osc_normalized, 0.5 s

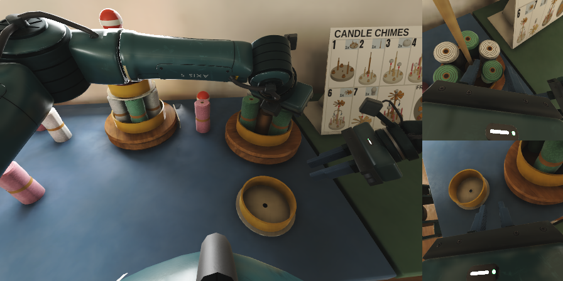R 374 -219 69, 12 70 -71, 98 -17 0, 26. L 511 -171 138, 55 -45 -71, -64 -76 -1, 55. Base. Head 1 43. Camera 112 2 394, 73 2 -68, 2 -100 0

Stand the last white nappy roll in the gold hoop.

[0.000, 0.000, 0.000, 0.000, 0.000, 0.000, 0.52, -0.154, 0.134, 0.271, -0.002, 0.000, -0.041, 0.01, 0.000, 0.000, 0.000, 0.000, 0.000]
